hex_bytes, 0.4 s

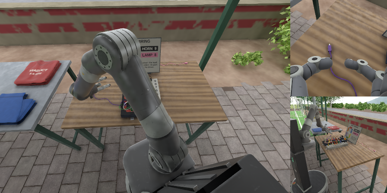R -405 643 569, -26 69 68, 89 -11 45, 25, tips 0 -25 158, 30 122 159, 0 23 160, -30 124 157. Base. Head -26 53. Camera 1558, 0 80 60, 100 0 0

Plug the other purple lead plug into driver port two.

84D722A1BA108125CAD62800800800800800800800800800800800800800800800800800
